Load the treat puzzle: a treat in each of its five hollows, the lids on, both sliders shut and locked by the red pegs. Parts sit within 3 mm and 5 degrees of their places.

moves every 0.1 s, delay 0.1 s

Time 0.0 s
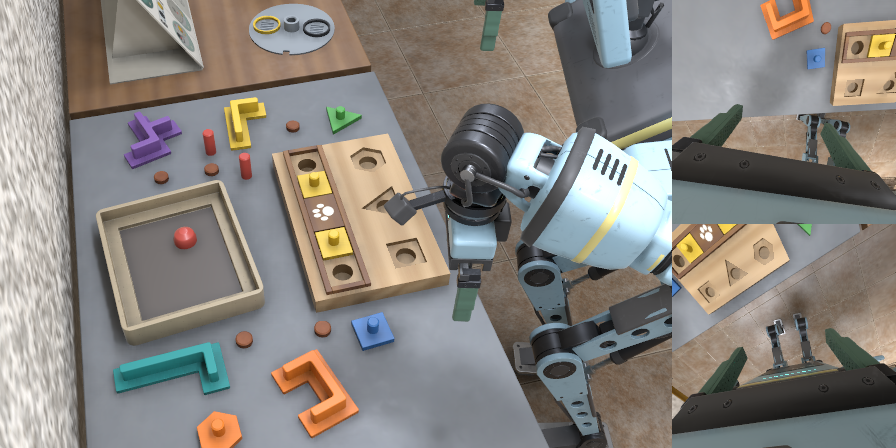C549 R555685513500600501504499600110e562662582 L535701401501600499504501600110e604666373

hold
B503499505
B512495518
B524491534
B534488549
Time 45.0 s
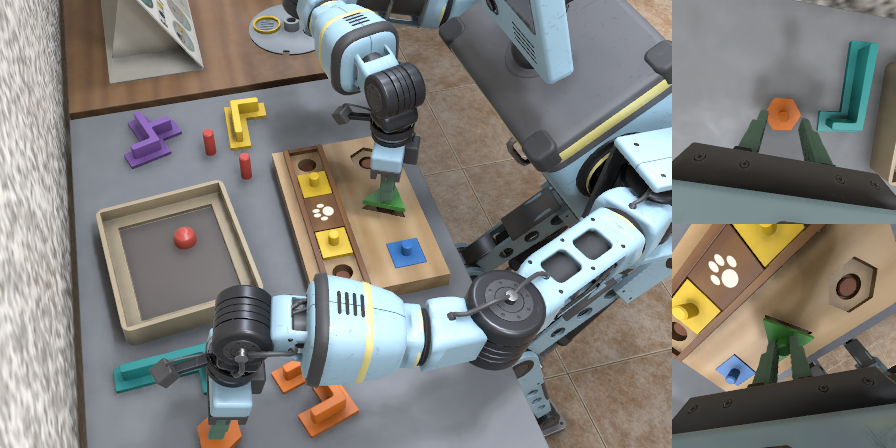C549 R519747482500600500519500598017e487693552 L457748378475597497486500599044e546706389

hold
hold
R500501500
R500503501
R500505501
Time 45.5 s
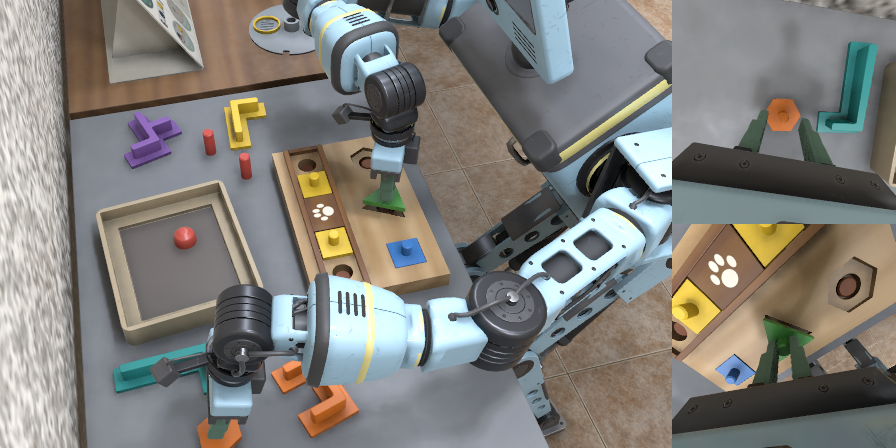C549 R519747482500600500519500598017e487693552 L457748378474597497486500599044e546706389

R499506500
R499506500
R500506500
R500505500
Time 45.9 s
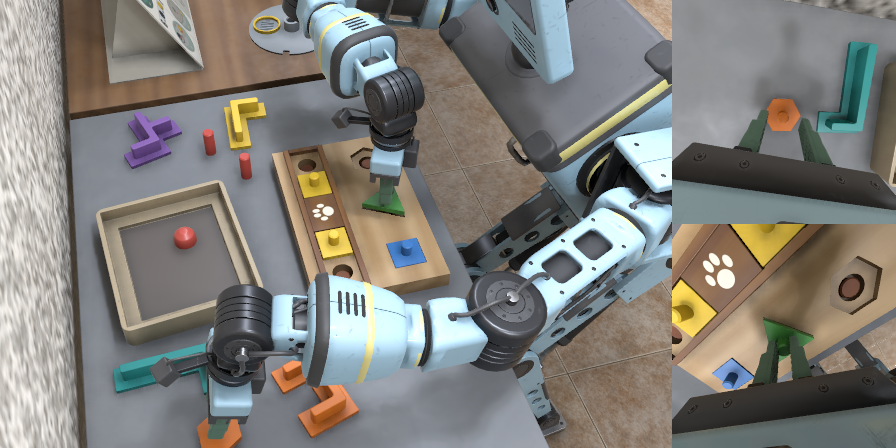C549 R519749483500600500519500598017e487694553 L457748378474597497486500599044e546706389

R500505500
R500504500
R500502500
hold
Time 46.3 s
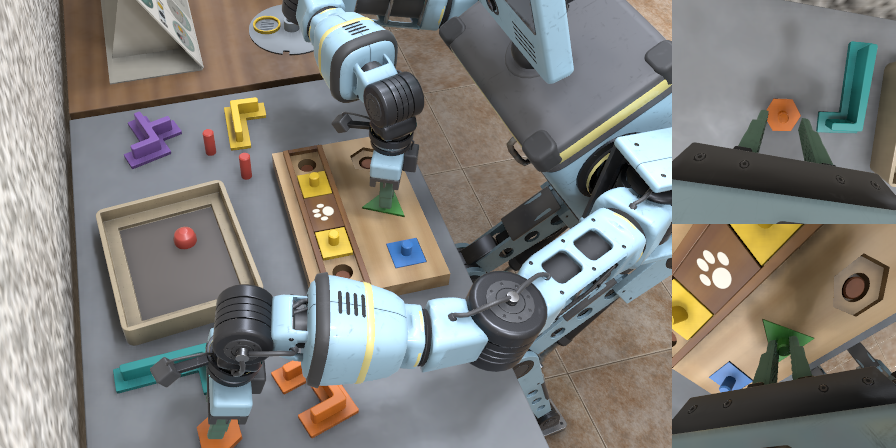C549 R519751483500600500519500598017e487696552 L457748378474597497486500599044e546706389

hold
R500500500500500500517 L500507500
L499514500
L499517500
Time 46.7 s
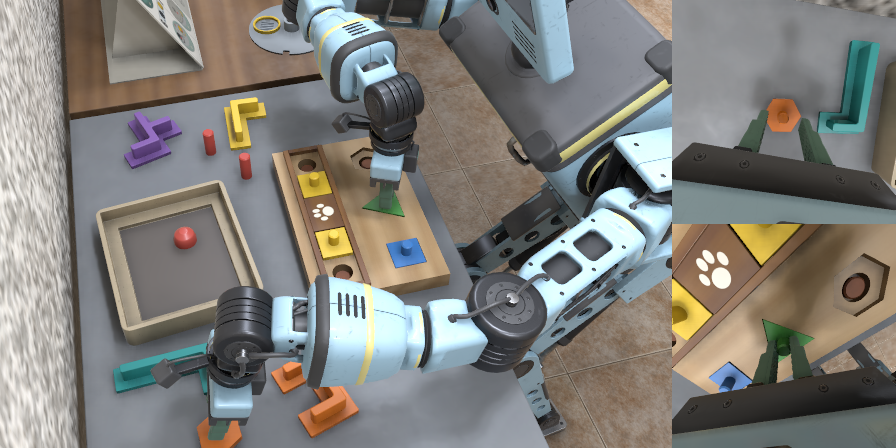C549 R519752483500600500519500598025e487696552 L457750378474597497486500599044e546706389

L500515500500500500485
L501512500
L500508500
L499504501
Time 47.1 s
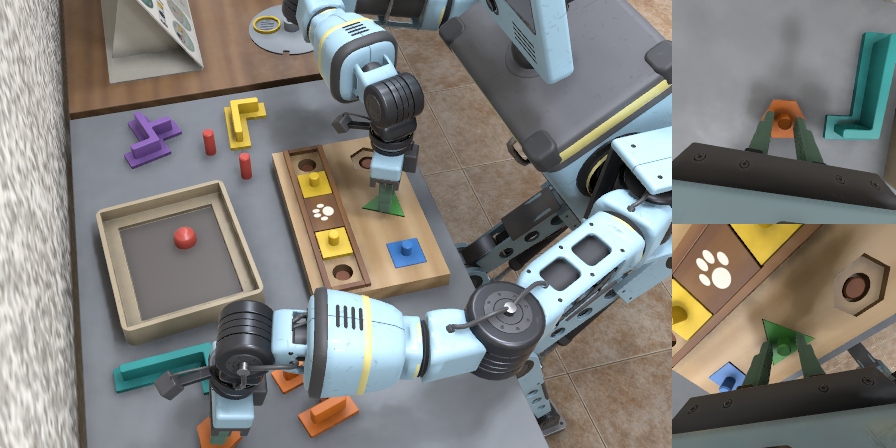C549 R519752483500600500519500598034e487696552 L456756378474597496486500599029e547710388

L500502501
L500501500
hold
hold
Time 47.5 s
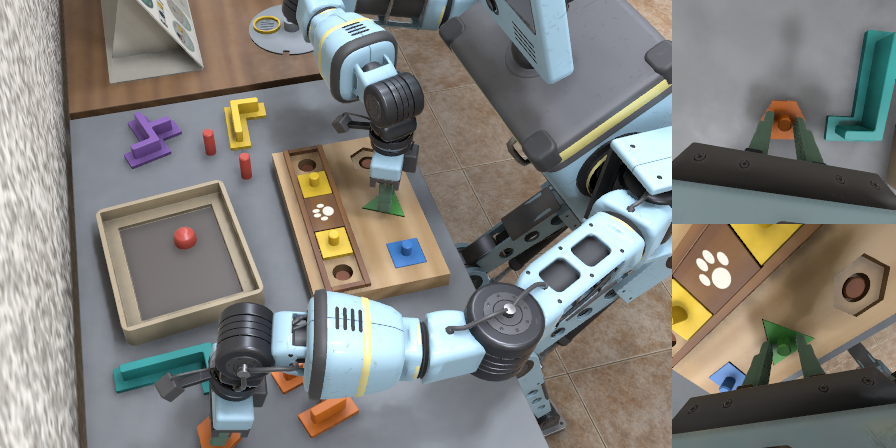C549 R519752483500600500519500598034e487696552 L456757378474597496486500599029e547710388

L500500501500500500483
hold
hold
hold
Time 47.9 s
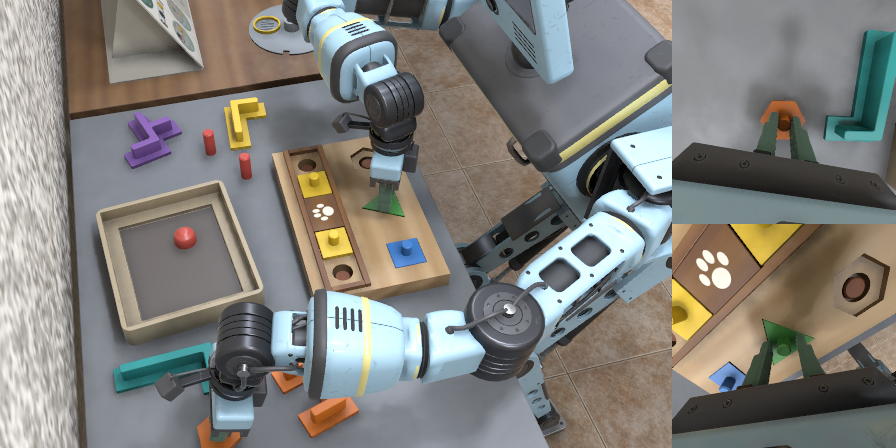C549 R519752483500600500519500598034e487696552 L456757378474597496486500599017e547710388

hold
L500500500500500500494
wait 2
R500490500 L500490500500501500500
R497480502500499500510 L502480504500502500500
R482477511500497500500 L507471518500506500500
R465479520500495500500 L513468531500510500500e512484489
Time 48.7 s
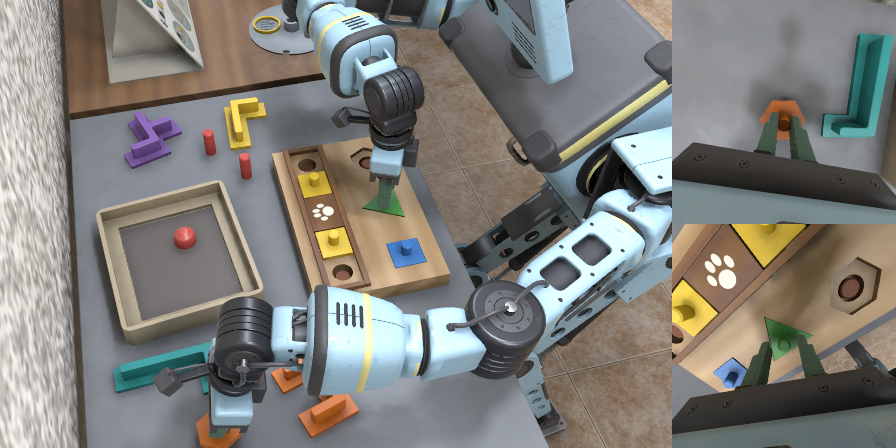C549 R518747483500600500518500598043e487694553 L457753379474597497488500599017e547709388

R456483525500493500500 L517472541500512500500
R454487526500493500500e500500536 L519480547500512499500
R454489526500493500500 L520485549500511499500
R453491527500493500500 L520488550501511500500
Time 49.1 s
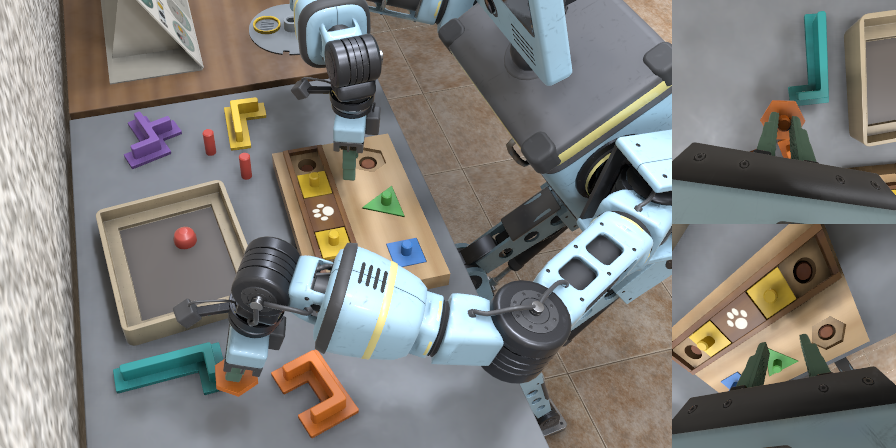C549 R501740493500600500509500600044e487693568 L463741395474597500504501600017e552703383

R453493527501493501500 L521491551501512500500
R453493527501493501500 L521493551500512499500
R453494527500493500500 L521495551500512499500e499494502
R453495527500493500500 L521496551500512500500
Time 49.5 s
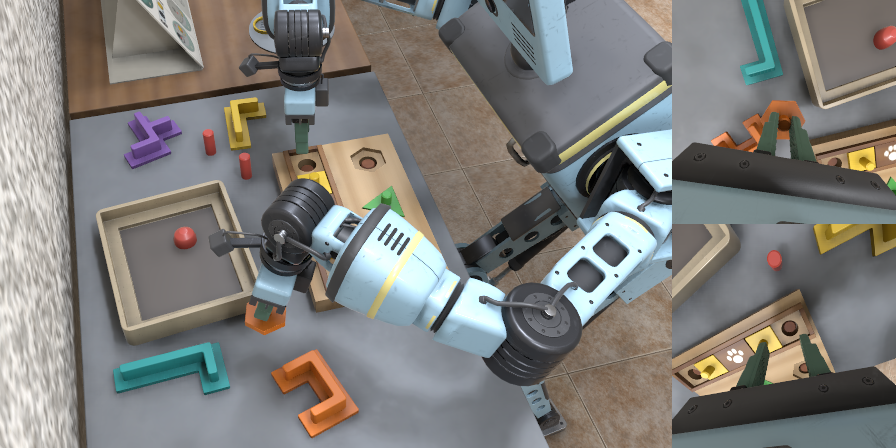C549 R481736504500600500498500600044e488696580 L473737417475597505521501598017e554702382

R453495526501493501500e503500512 L521497551501512500500
R452495526501493501500 L521497551501512499500
R452496527500493501500 L521499551500512499500
R453499527500494500500 L521500551500512500500
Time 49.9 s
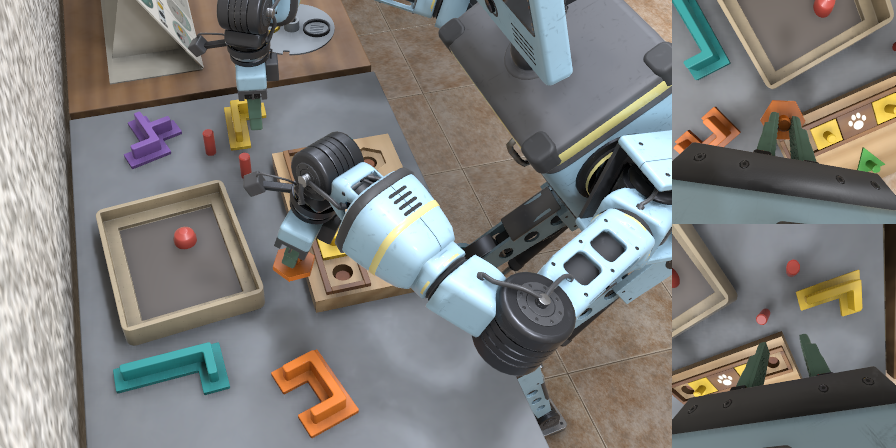C549 R460733516501600500488500599044e489697585 L482735439476597510538500592017e551700385

R455501526500494500500 L520500550500511500500
R458503523501493501500 L521501551501511500500e484496518
R469505517501495501500 L521503551501512500500e484494521
R482507510500497501500 L521503550500512500500
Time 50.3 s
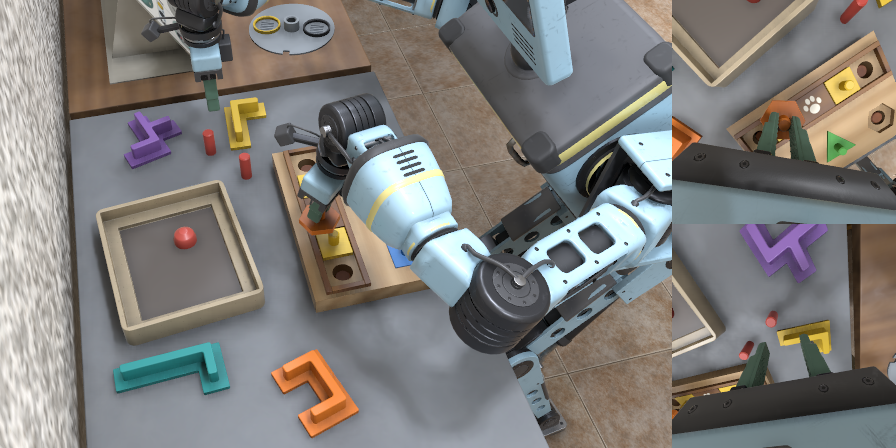C549 R440733528501600500478501598044e488698585 L491735462478597514554500584017e545699392

R492505504 L521504550500512499500
L521506550500511499500
L521508550500511500500
L520509549501512500500
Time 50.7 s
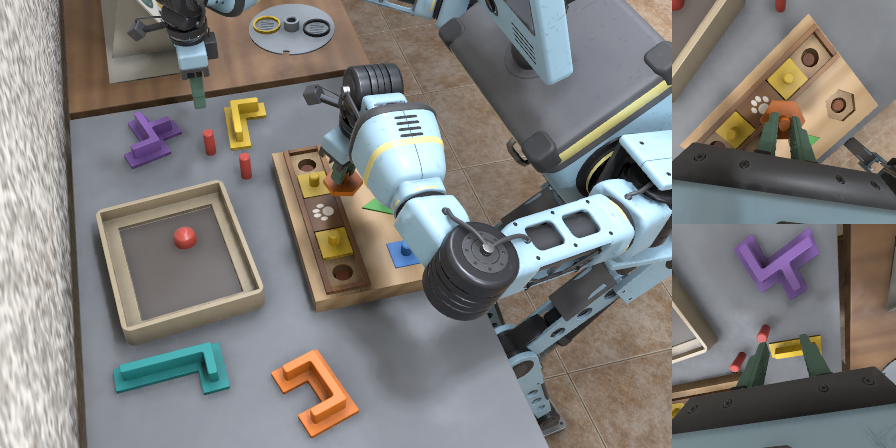C549 R435735531501600500476501597044e488699584 L500737484481597517568500573017e537698403

L519512547501512500500
L518515543500511500500e487502531
L513516529500508500500
L506514515501505500500
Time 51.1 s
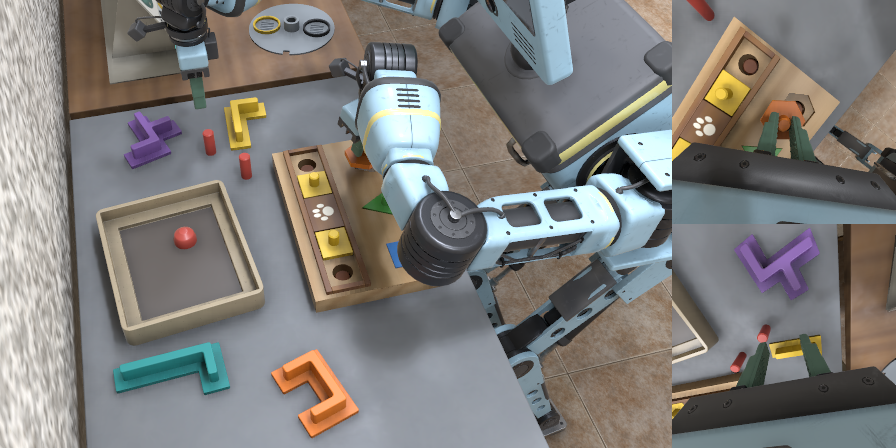C549 R435735531500600500476500597044e488699584 L509743504485597520580500560017e530699418

L502508506501502500500
hold
L500500500
L500500499
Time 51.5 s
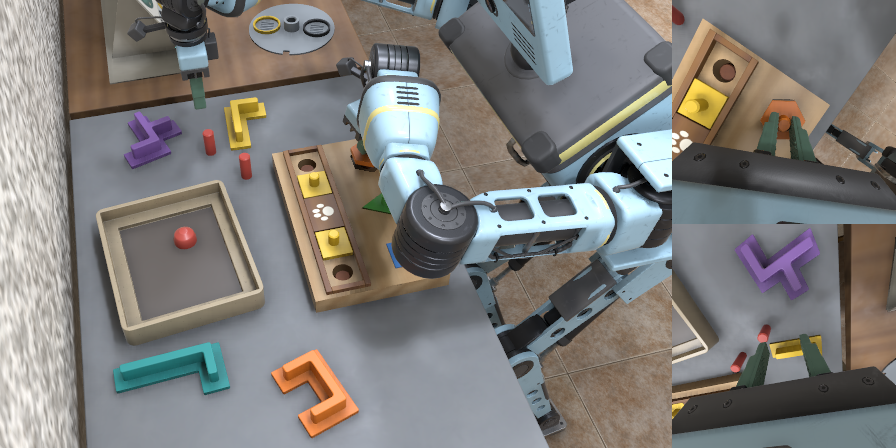C549 R435735531500600500476500597044e488699584 L511746509485597521582500557017e529701421

hold
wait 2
L500501500
L500504501
L500506501
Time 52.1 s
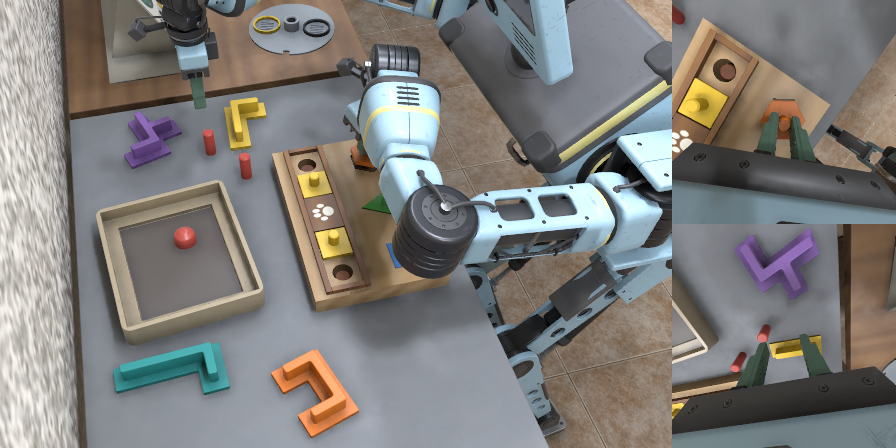C549 R435735531500600500476500597044e488699584 L511747508485597521582500557017e529701421

L500506500
L500505500
L499505500
L500506500
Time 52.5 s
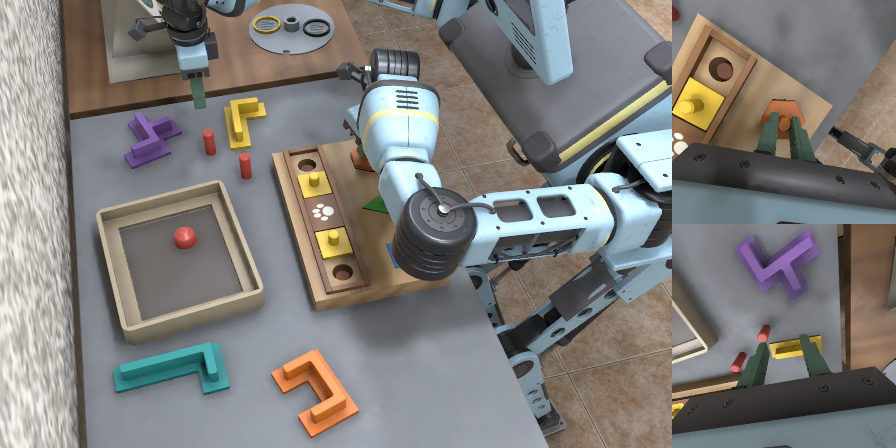C549 R435735531500600500476500597044e488699584 L511749509485597521582500557017e529702421

L500506500
L500505500
L500503500
L500501500
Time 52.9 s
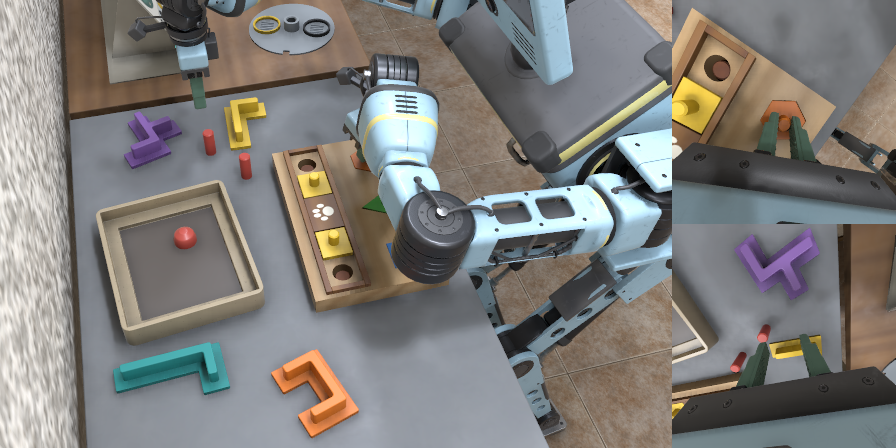C549 R435735531500600500476500597044e488699584 L511751509485597522582500557017e529704421

hold
hold
L500501500500500500517
hold
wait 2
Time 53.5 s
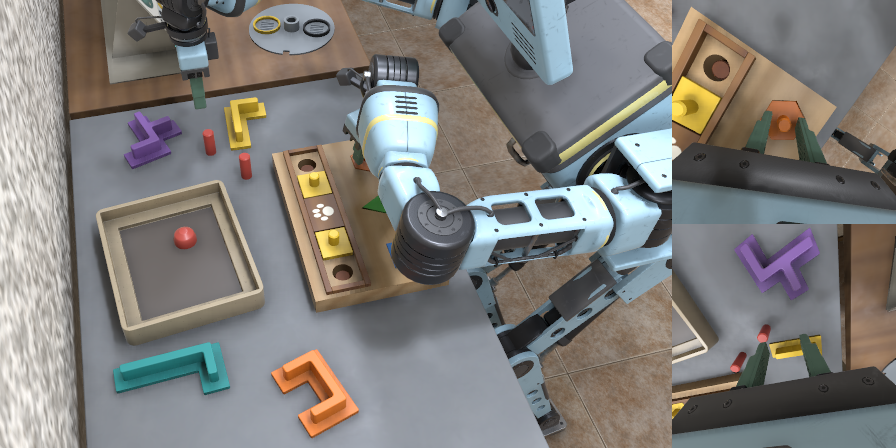C549 R435735531500600500476500597044e488699584 L511752509485597522582500557034e529704421

L500499500
L500496500
L500492500
L500487500500499500500
L499484499499496499500
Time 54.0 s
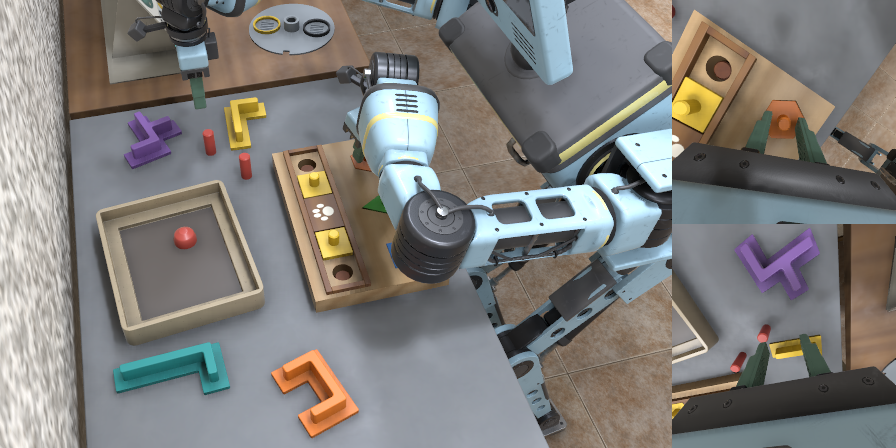C549 R435735531500600500476500597044e488699584 L511750509485597521582500557034e529703421

L495485496499489497500
L491486494499484496500
L489489492498482496500
L488492491498481496500
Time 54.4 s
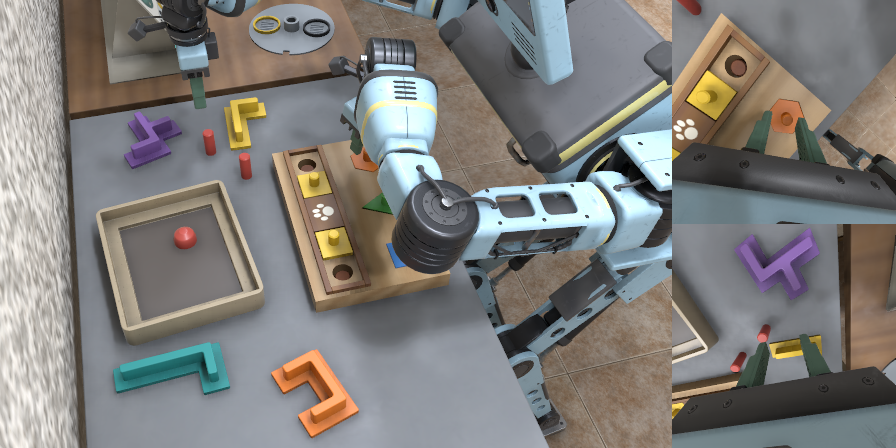C549 R435735531500600500476500597044e488699584 L509743507486597518573498568034e529699422

L486494490498482496500e502491500
L486495489499482496500e502491500
L486496489499481496500
L486496489498481496500
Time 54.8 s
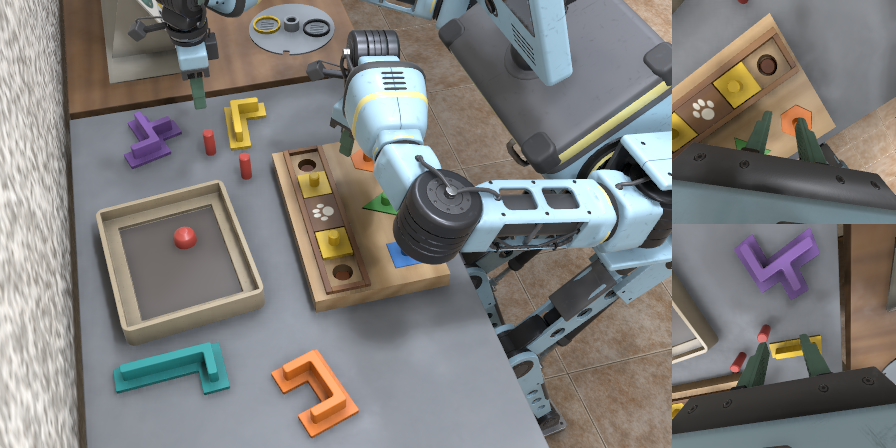C549 R435735531500600500476500597044e488699584 L503740503488599512551496586034e530695422

L485497490498482496500
L485498490498482496500
L486500489499482496500
L486500489499482496500
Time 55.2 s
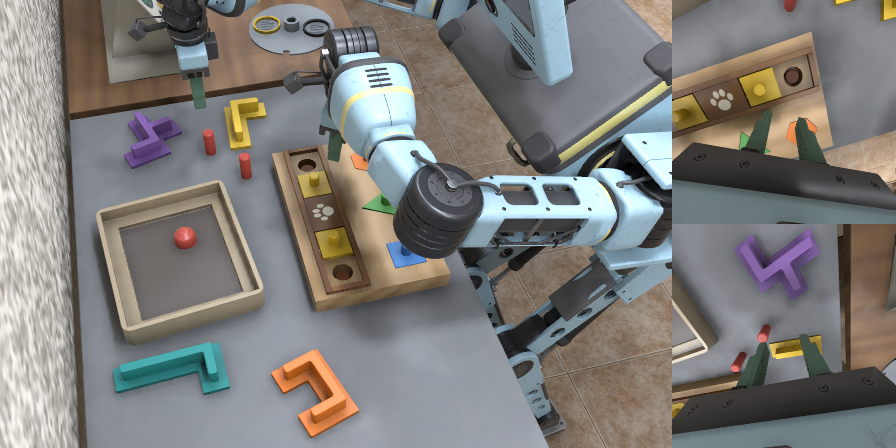C549 R435735531500600500476500597044e488699584 L496739498491599506524496597034e530694424

L485501489498481496500
L486503490498482496500
L488506491499482496500
L490508492499484497500e499500503
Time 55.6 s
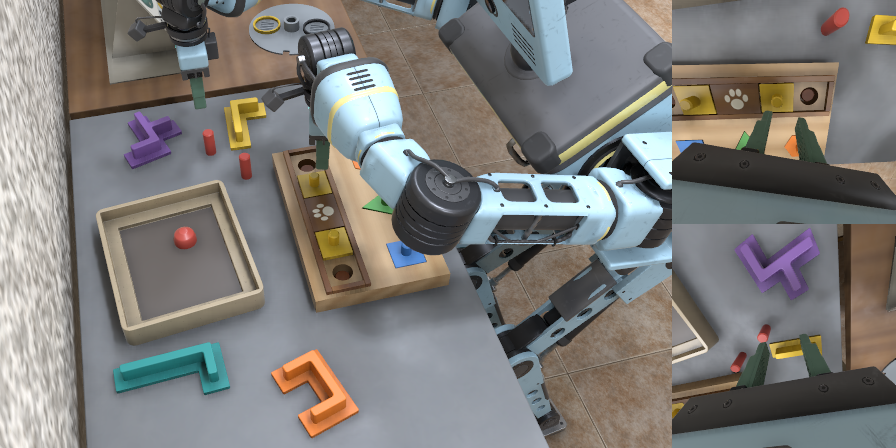C549 R435735531500600500476500597044e488699584 L490739493496600502496498600034e529694425

L494508495499488498500
L497506499499492499500
L499504500
hold
